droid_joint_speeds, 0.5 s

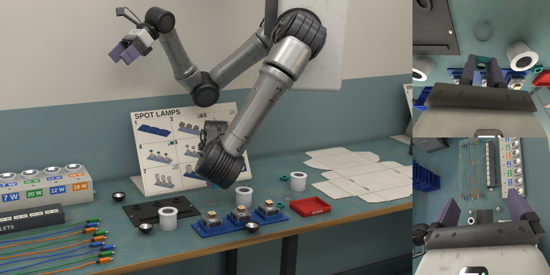R joints 45 4 -31 114 28 -94 19, 555 8 493, 63 50 -60, 56 -82 -10, 94. L joints 31 19 -87 109 32 -92 16, 260 0 90, 0 0 -100, -95 -32 0, 26. Torso joints 533. Base. Camera 168 1526 746, 8 -95 -31, -100 -8 1

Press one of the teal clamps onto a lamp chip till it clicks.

[0.00, 0.00, 0.00, 0.00, 0.00, 0.00, 0.00, 0.00, -0.10, 0.59, 0.13, 0.31, 0.02, 0.20, 0.04, 0.83, 0.000, 0.000, 0.000, 0.000]
